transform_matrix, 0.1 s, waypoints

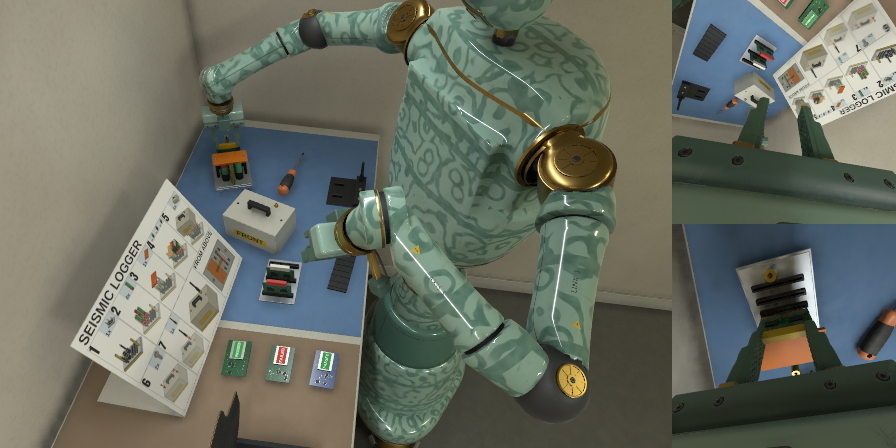R 406 -554 112, 0 1 -100, -99 16 1, 47. L 395 121 392, 23 -48 -85, 97 0 26, 34. Base. Camera 596 579 1040, -29 -59 -75, -92 40 5
right matrix: -0.163 -0.987 -0.003 0.406 -0.987 0.163 0.014 -0.554 -0.013 0.006 -1.000 0.112; gripper: 0.047
left matrix: 0.124 0.965 0.230 0.395 0.878 0.002 -0.479 0.121 -0.463 0.261 -0.847 0.392; gripper: 0.034
base: 0.000 0.000 0.000

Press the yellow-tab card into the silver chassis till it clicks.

right matrix: -0.166 -0.986 0.000 0.406 -0.986 0.166 0.002 -0.554 -0.002 0.000 -1.000 0.109; gripper: 0.038
left matrix: 0.123 0.966 0.227 0.394 0.877 0.002 -0.481 0.121 -0.465 0.258 -0.847 0.392
